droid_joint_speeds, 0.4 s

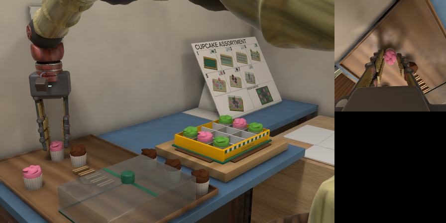R joints 35 70 8 34 0 68 28, 721 -484 58, 0 0 -100, -89 -46 0, 34. Torso joints 278. Camera 125 243 393, 35 -89 -28, -93 -36 0

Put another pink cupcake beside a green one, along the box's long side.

[0.00, -0.01, 0.00, 0.01, 0.00, 0.01, 0.00, 0.78, 0.000]
